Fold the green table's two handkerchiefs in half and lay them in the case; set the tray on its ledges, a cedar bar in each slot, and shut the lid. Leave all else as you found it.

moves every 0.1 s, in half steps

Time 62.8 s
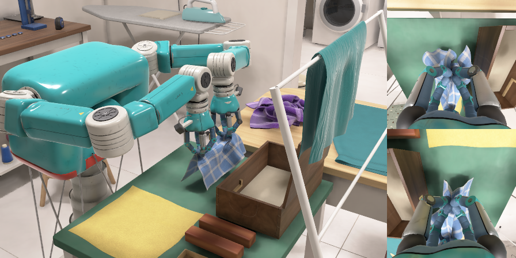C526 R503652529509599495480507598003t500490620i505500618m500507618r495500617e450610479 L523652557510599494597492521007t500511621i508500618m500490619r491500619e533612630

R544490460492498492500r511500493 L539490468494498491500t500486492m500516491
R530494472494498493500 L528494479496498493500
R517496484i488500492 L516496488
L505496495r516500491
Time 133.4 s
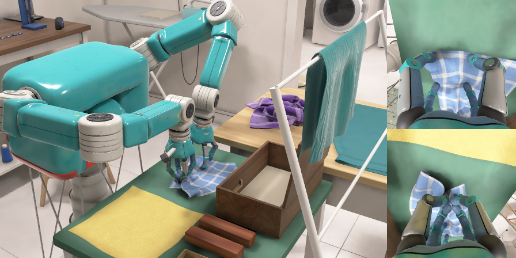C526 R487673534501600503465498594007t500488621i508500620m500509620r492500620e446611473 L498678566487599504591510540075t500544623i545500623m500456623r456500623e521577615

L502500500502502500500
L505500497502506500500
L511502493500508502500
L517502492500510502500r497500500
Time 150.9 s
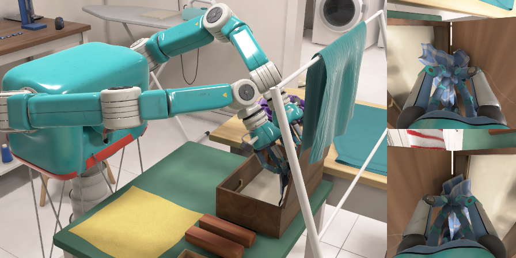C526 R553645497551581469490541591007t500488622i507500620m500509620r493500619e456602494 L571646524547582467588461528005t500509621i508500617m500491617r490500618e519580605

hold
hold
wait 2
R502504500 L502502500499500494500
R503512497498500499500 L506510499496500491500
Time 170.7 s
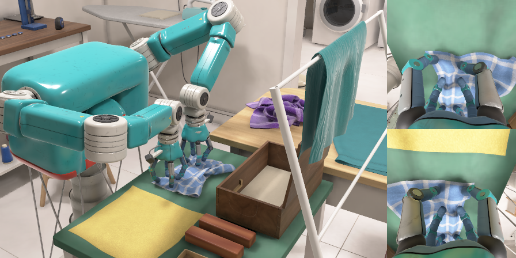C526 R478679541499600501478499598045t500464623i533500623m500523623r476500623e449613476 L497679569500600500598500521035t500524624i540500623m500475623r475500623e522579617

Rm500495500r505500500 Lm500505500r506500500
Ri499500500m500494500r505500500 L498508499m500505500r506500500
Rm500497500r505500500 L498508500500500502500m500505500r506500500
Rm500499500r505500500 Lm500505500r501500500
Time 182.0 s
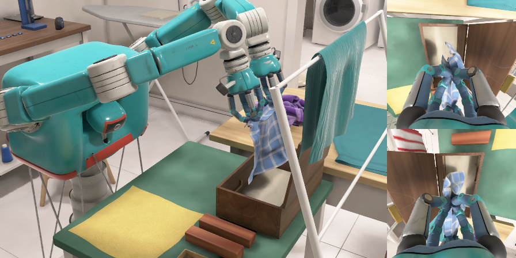C526 R533617510529594483482523596005t500489618i510500618m500508623r492500623e451585495 L550617537528594480595477523002t500508620i509500616m500492621r492500620e516568617

R493504504503500503500 L491502506506500507500
R489510507506500507500 L484510510509498512500
R486516510506500509500 L479516513513498519500
R482520511507500513500 L473520517514500523500e503510485
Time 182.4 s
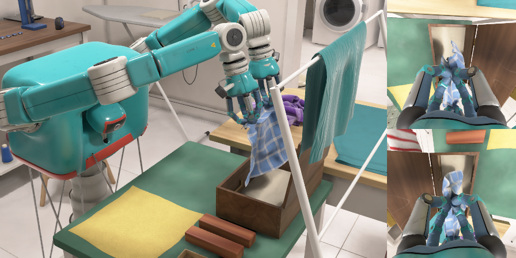C526 R531620511525596486481519596005t500489618i510500618m500508623r492500623e452586495 L547620539518597487596485523002t500508620i509500616m500492621r492500620e516570615

R480524511510500514500 L469524518517500527500e502512483
R479526513510500514500 L469524518517500527500
R481526513507500513500 L471526517516500525500
R484530510507500511500 L477530514516500523500
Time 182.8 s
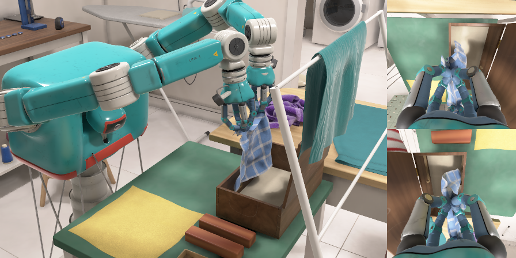C526 R527626514515599492479511597005t500489618i510500618m500508623r492500623e452590494 L541626542499600499598501522002t500508620i509500616m500492621r492500621e517573611

R489532507506500509500 L484534510513500518500
R496536501 L493538504507500511500
R502540500503500503500 L502540500
R511540493500500500500 L515540492500500498500
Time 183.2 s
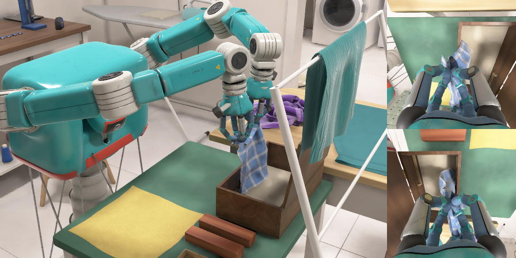C526 R526634515510599496479506598005t500489618i510500618m500508623r492500623e453595492 L539635544490599505597509522002t500508620i509500616m500493621r492500621e519578609

R518538487497500497500 L523538486497500495500
R524536482494500493500 L530536480494500491500
R530536480494500491500 L536534477491500488500
R534534477493500489500 L539534476490500484500
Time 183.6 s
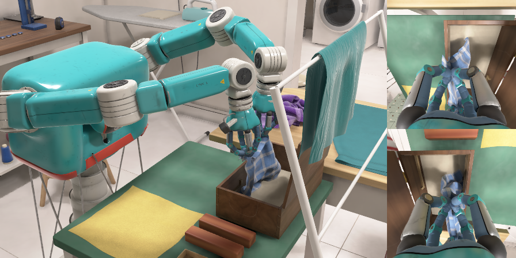C526 R531642511514599493479509597005t500489618i510500618m500508623r492500623e455600493 L545642540495600502598505522002t500508620i509500616m500493621r492500621e521583605

R534536477493500487500 L539534476490500484500
R536534477490500486500 L539534476490500486500
R536532477490500486500e508514515 L539532474490500486500
R532528480493500487500 L534528477492500485500
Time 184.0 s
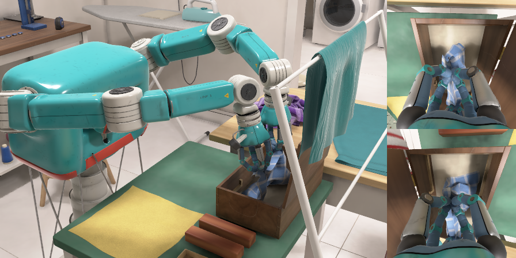C526 R540651505524596487481518596005t500489618i510500618m500508623r492500623e457604496 L555652533507600494597495522002t500508620i509500615m500493621r492500621e521589602

R527522483493500487500 L528522481493500487500
R518516487494500491500 L521516487494500491500
R512508491497500495500 L515508492
L505502497
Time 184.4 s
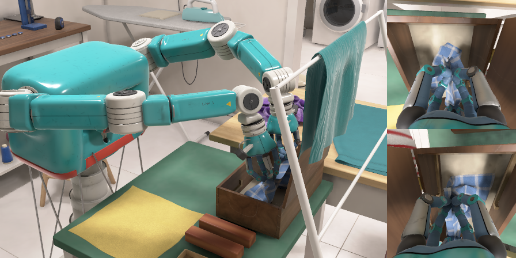C526 R545655502530594483482523596005t500489618i510500618m500508623r492500623e457607498 L560656530513599490597489522002t500508620i509500615m500493621r492500621e521592599

L500498500500500498500
hold
hold
hold
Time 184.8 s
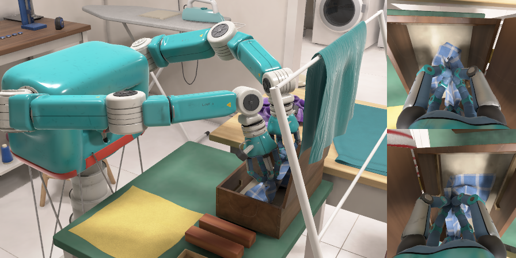C526 R545656502530594483482523596005t500489618i510500618m500508623r492500623e458607498 L561656530514599490597489522002t500508620i509500615m500493621r492500621e521592599

R495490503 L493488504500500502500
R487480507501500504500 L487480507503500503500
R479464513504502507500 L479466513504500507500
R471452517506502509500 L472452519507500511500
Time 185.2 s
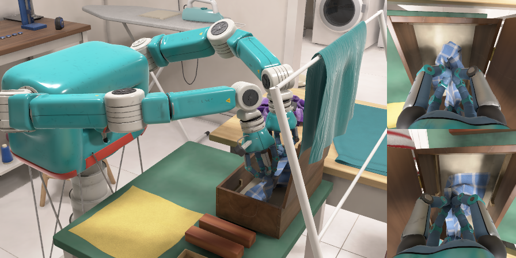C526 R543653503528595484481522596005t500489618i510500618m500508623r492500623e457605497 L559654531512599491597491522002t500508620i509500615m500493621r492500621e521590600

R464444523507500511500 L465442525510500514500
R461440524507500513500 L457440527510500516500
R461444526507500513500 L453444528511500520500
R460450528507500513500 L452450530513500521500
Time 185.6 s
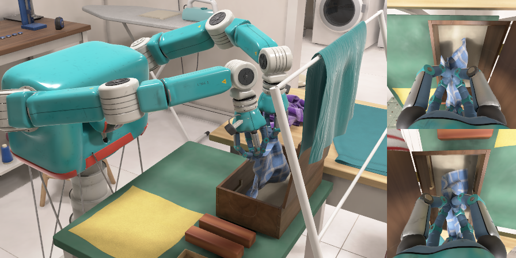C526 R535640509519598489480514597005t500489618i510500618m500508623r492500623e455598495 L549640537498600499598502521002t500508620i509500615m500493621r492500621e520584603

R461458526507500511500 L450460531516500523500
R463464524507500511500 L448466531516500525500
R466472523506500509500i468500472 L452472530516500523500
R472476519506500507500 L459478526513500519500r538500461
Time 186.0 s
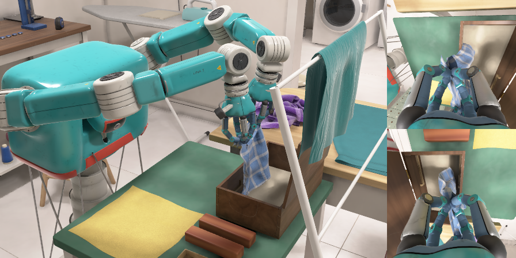C526 R527633514512599494479508598005t500489618i510500618m500508623r492500623e454594493 L538633544481598510596516522002t500508620i509500615m500493621r492500621e519581604

R479482513503500505500e495486497 L470482520510500516500
R486488510501500504500 L482488513507500511500
R493492504500500502500 L491492506
R496496501
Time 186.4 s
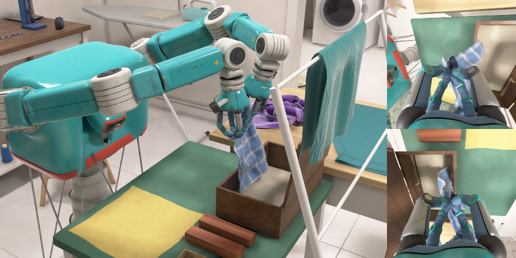C526 R524631516509600496479506598005t500489618i510500618m500508623r492500623e453592492 L534631546473595515595523523002t500508620i509500615m500493621r492500621e519581605

hold
hold
hold
hold
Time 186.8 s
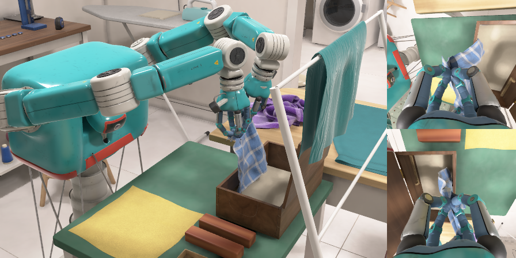C526 R524631516509600496479506598005t500489618i510500618m500508623r492500623e453592492 L534631546473595515595523523002t500508620i509500615m500493621r492500621e519581605

hold
R498496500
hold
hold
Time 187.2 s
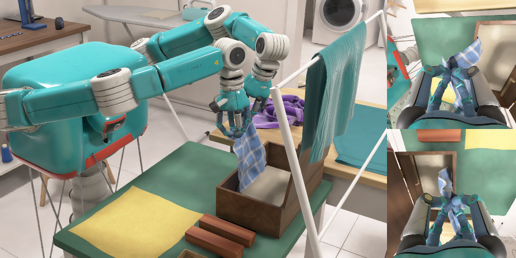C526 R524631516509600496479506598005t500489618i510500618m500508623r492500623e453592492 L534631546473595515595523523002t500508620i509500615m500493621r492500621e519581605

hold
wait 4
R498504500 L499506502
R500514498 L500514500
R501526498500500502500 L502526500498498499500
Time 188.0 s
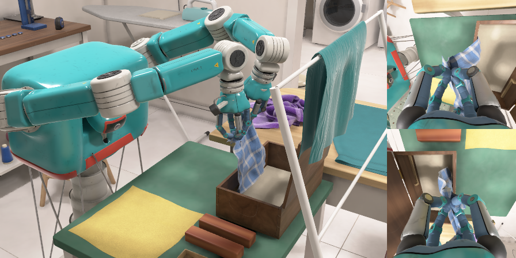C526 R524633516509600496479505598005t500489618i510500618m500508623r492500623e453593492 L534633546474595515595523523002t500508620i509500615m500493621r492500621e520582605

R503536495 L505536497497498497500
R507540494500500498500 L511540495497500495500
R512540491 L518540489494500491500
R520538483499500496500 L529538483493500487500e501514487
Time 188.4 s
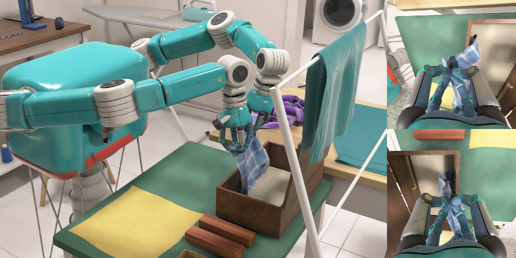C526 R526642514509600496479506598005t500489618i510500618m500508623r492500623e454598491 L538643544478597511595519523002t500508620i509500615m500493621r492500621e521585605

R530536480497500495500 L539534476490500486500e498516482
R534534477494500493500 L545532473490500484500
R535530475494500491500 L545532473490500484500
R537530476493500489500 L545532473490500484500
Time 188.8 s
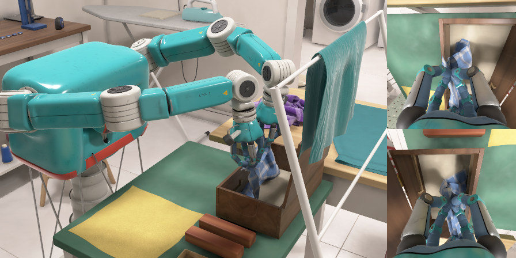C526 R534650509515599493479510597005t500489618i510500618m500508623r492500623e456603494 L548651538489599504597509522002t500508620i509500615m500493621r492500621e521590600

R537532475493500489500 L546530470489500482500
R534532477494500491500 L543532473490500484500
R528534481494500491500 L537534476490500486500m500538460
R518540487 L527540483494500491500i479500483
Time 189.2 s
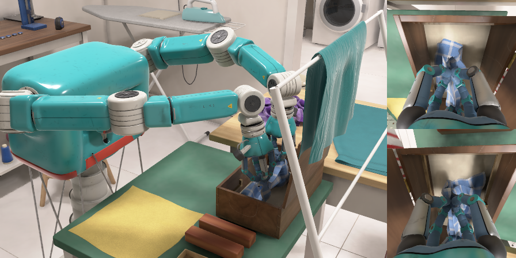C526 R541658504521597489480516597005t500489618i510500618m500508623r492500623e458608500 L557659532500600498598501522002t500508620i509500615m500493621r492500621e520596596

R507546496 L514544490
R497544503503500503500 L502546500
R485540508506500507500 L493540504500500502500
R482534513506500509500 L488534509503500505500
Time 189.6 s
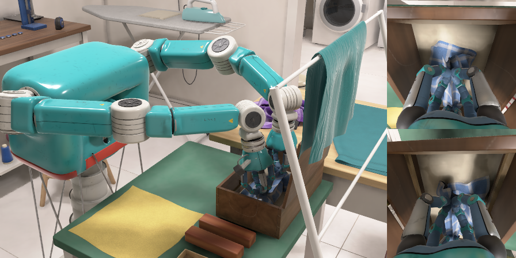C526 R540668505518598491480512597005t500489618i510500618m500508623r492500623e459614501 L557669532499600498598501522002t500508620i509500615m500493621r492500621e521602594

R482530511506500509500 L486530510503500505500
R484522510504500507500 L488522509503500505500
R487514507501500506500 L491512506
R493504504501500504500 L492504502
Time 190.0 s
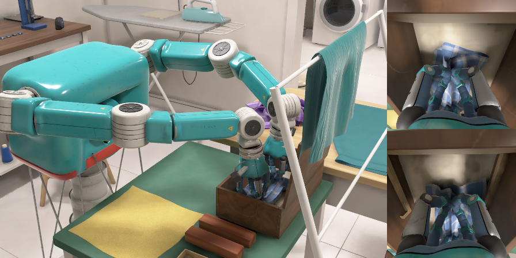C526 R538673507512599494479509597005t500489618i510500618m500508623r492500623e459617502 L555674533496600500598504522002t500508620i509500615m500493621r492500621e522605594

L497500503
hold
hold
R498498500
R498502500 L499500502
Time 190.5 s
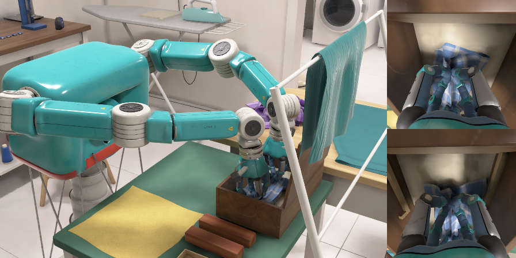C526 R538673507512599494479508597005t500489618i510500618m500508623r492500623e459617502 L555674533496600500598504522002t500508620i509500615m500493621r492500621e522605595

R496506501 L499506502500500498500
R497510503502500501500 L497510503499500496500
R497510503503500503500 L495510503499500496500
R495510503 L495508503499500496500
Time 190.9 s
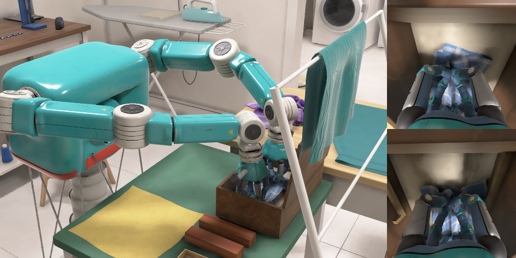C526 R537676507511599495479507598005t500489618i510500618m500508623r492500623e459619504 L554677534498600499598502521002t500508620i509500615m500493621r492500621e522605596

R494508501500500502500 L497508503
L499506502
R497504503
L499504502500500500500
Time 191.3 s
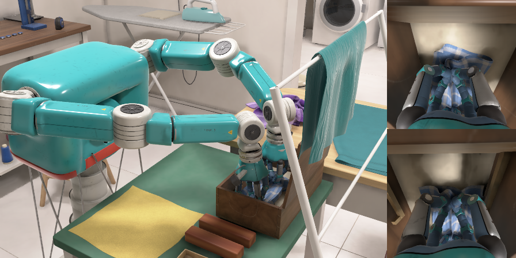C526 R537676507511599496479507598004t500489618i510500618m500508623r492500623e459619504 L554677534499600499598501521002t500508620i509500615m500493621r492500621e523605596

L499502502
hold
hold
R496504501t500517488i471500477m500462461r538500461 Lt500478482i482500486m500534466r534500467
R496504499500500502500t500501498i490500494m500482484r518500484 L501502504t500496495i499500499m500514488r514500489
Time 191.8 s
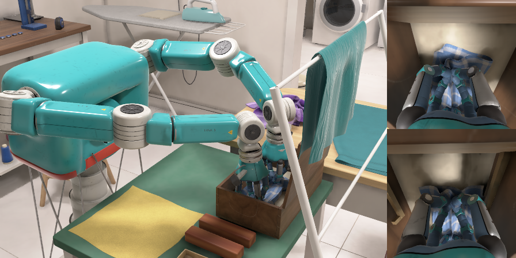C526 R537676507511599496479507598005t500489618i510500618m500508623r492500623e459619503 L554677534499600499598501521002t500508620i509500615m500493621r492500621e523604596

R495504497t500481504i517500504m500513498r487500498 L501502506t500520503i521500507m500482501r482500502
R495504495501500504500t500474505i528500505m500530500r471500500 L502502508t500529503i529500508m500470502r470500502
R494500491t500473504i532500505m500534501r467500501 L504500507t500531503i532500507m500467502r467500502
R493496496500500502500t500486502i523500503m500532501r476500502 L504498507t500522501i523500503m500476501r476500501
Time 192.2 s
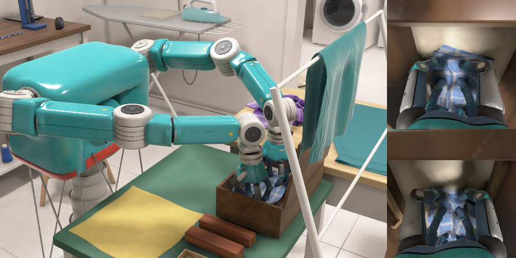C526 R536677506509600496479506598037t500470622i524500621m500521622r477500622e459619504 L555677535499600499598501521037t500527622i526500622m500476622r476500622e523604597

R492500494501500504500t500496500i517500501m500523499r490500500 L504502509t500514500i517500501m500484499r490500500
R494502493501500504500i513500501m500516499r499500500 L504502509i512500501m500494500r499500501
R495502495i504500501m500505500r502500500 L504502509t500495500i493500500m500510499r510500499
R495502495500500502500t500508499i488500499m500485500r512500498 L504502509t500480496i473500492m500530492r526500492
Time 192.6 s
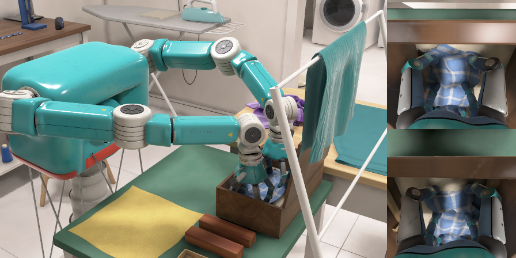C526 R535676505507600497479505598071t500462623i540500622m500546622r462500623e459619503 L556677536499600499598501522070t500542623i539500623m500459623r463500623e524604598

R494502493501500504500t500516495i473500493m500470494r524500492 L502502510t500467489i457500480m500544480r541500480
Rt500524491i464500485m500460487r534500485 L501500506500502498500t500468486i458500476m500541477r539500477
R498500499t500494501i508500502m500503502r491500502 Lt500482493i478500489m500521490r520500490
R498496499r478500506 L500496502500500500500t500498503i494500502m500505503r505500502
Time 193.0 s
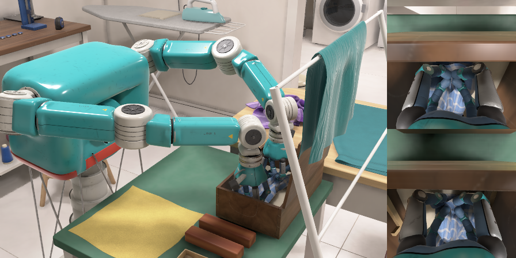C526 R535677504505600497479504598023t500480617i513500615m500516616r487500615e459620504 L557678538500600499598501521005t500510612i508500612m500491612r491500612e524604599

Rr475500508 Lt500509508i501500505m500499505r499500505
Rm500513502r488500502 L498498500t500509508i504500505m500498505r497500505
Rm500510501 Li504500504m500497504r497500504
Ri503500500m500509501r499500500 Lt500504503i505500504m500496504r496500504
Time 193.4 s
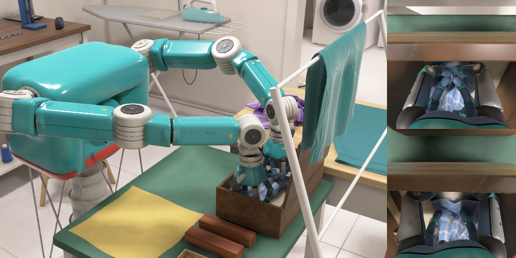C526 R534676503505600497479504598058t500463623i536500623m500534622r462500623e459619504 L557677538499600499598501521014t500517620i509500618m500489618r489500619e524604599

Rm500509502 Lt500501501i502500502m500498502r498500502
Li502500502m500498502r499500501
Rm500507502 Lt500501501i502500502r498500501
Lm500497501
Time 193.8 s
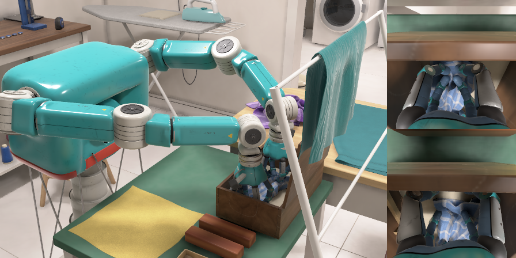C526 R534676503505600497479504598061t500463623i538500623m500537623r462500623e459619504 L557677538499600499598501521017t500518621i512500621m500487621r486500621e524604599

Rm500507501 Li503500501m500497501r498500501
Li503500501r498500501
Rm500506501 Lt500502501m500498501
Li503500502
Lm500498502
L500498500t500505501i507500502m500494502r495500501
Rm500505502 Lt500512501i516500502m500486502r487500501
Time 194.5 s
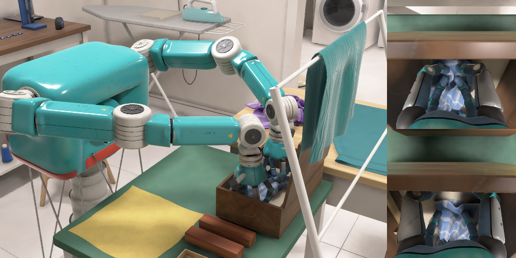C526 R534676503505600497479504598062t500463623i538500623m500539623r462500623e459619504 L557677538499600499598501521023t500520622i514500622m500484622r482500622e524604599

Lt500516501i521500502m500481501r482500501
L499500502t500514501i521500502m500481501r484500501
Rm500505501 Lt500511500i518500501m500484500r489500500
Lt500509501i516500501m500488500r493500500
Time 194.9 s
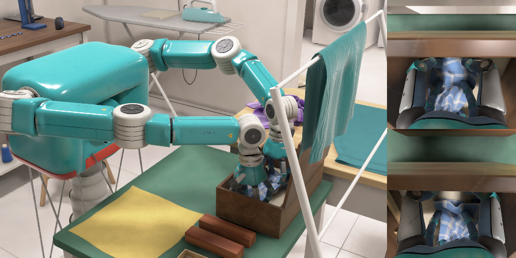C526 R534676503505600497479504598062t500463623i538500623m500538624r462500623e459619504 L557677538499600499598501521057t500535623i532500622m500464623r466500623e524604599

Rm500504501 Lt500507500i513500500m500496500
Lt500505500i510500500r498500500
Lt500497500i495500500m500506500r506500499
Lt500487497i480500496m500517496r518500495
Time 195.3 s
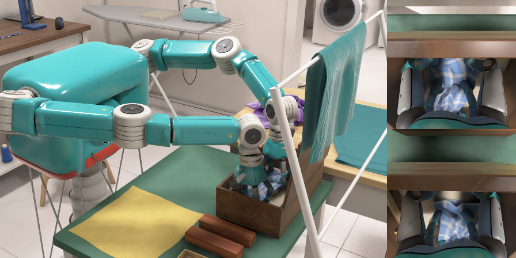C526 R534676503505600497479504598062t500463623i538500623m500538624r462500623e459619504 L557677538499600499598501521060t500537623i538500623m500464623r467500623e524604599

Lt500475492i464500487m500532487r532500486
Lt500472488i461500480m500537481r536500480
Lt500482494i476500489m500523490r522500490
Rm500504500 Lt500496501i496500502m500503502r503500502
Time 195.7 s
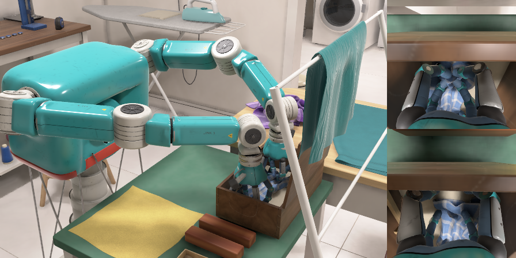C526 R534676503505600498479504598062t500463623i538500623m500538624r462500623e459619504 L557678538499600500598501521010t500513615i509500613m500489614r492500613e524604599

Lt500504505i503500506m500498505r497500506
Lt500504504i504500505m500497504r496500505
Lt500504503i505500504m500496504r496500504
Lt500502502i504500503m500496503r496500503
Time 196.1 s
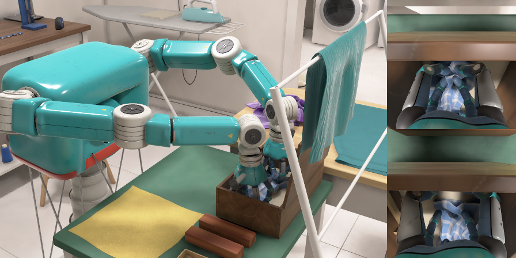C526 R534676503505600497479504598062t500463623i538500623m500538623r462500623e459619504 L557677538499600499598501521018t500517620i513500619m500485620r488500619e524604599

Rm500503501 Lt500502502i504500503m500496503r496500503
Li503500502m500497502
hold
Lt500501501i502500501r498500501
R499500502 L500496500i503500501m500498501
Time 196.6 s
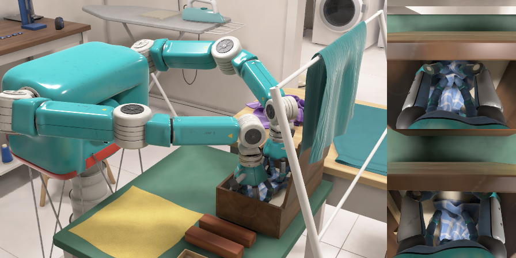C526 R534676503505600497479504598062t500463623i538500623m500538623r462500623e459619504 L557677538499600499598501521022t500518622i515500621m500482622r485500622e524604599

R499494502 L500492500
R499484502 L498482500
R500472502500500500500m500502501 L498468500i501500501
R499458502m500498500 L496458501500500498500t500503501i504500501m500498501r494500501
